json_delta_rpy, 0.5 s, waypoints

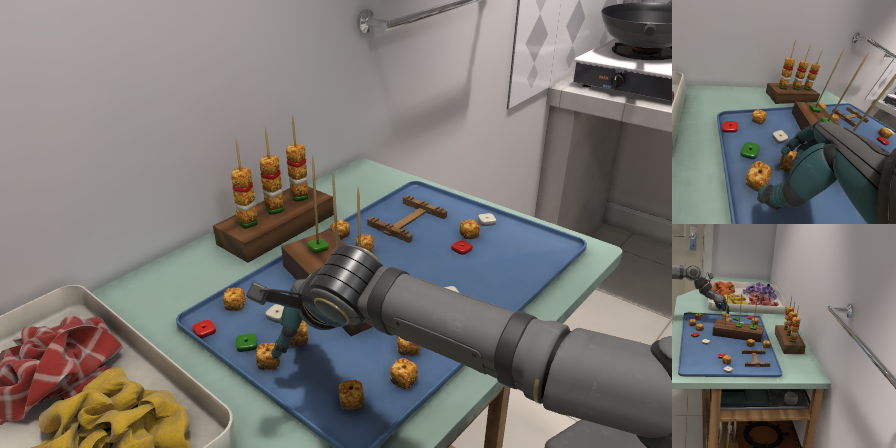R 427 405 56, 28 39 -88, 81 -58 0, 32, tips 13 9 105, 13 70 105, 5 36 63. Base. Camera -141 634 578, 75 -42 -51, -51 -86 -5

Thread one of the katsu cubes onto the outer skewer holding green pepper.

{"arm": {"position": {"x": 10.2, "y": 16.4, "z": -29.3}, "rotation": {"roll": -0.1, "pitch": 0.0, "yaw": -0.5}, "grip": 0.25, "thumb": {"thumb_x": 0.1, "thumb_y": 9.3, "thumb_z": 0.0}, "index": {"index_x": 0.0, "index_y": -10.2, "index_z": 0.0}, "middle": {"middle_x": 0.0, "middle_y": 0.0, "middle_z": 0.3}}, "base": {"forward": 0.1, "left": -0.2, "turn_left": 0.0}}
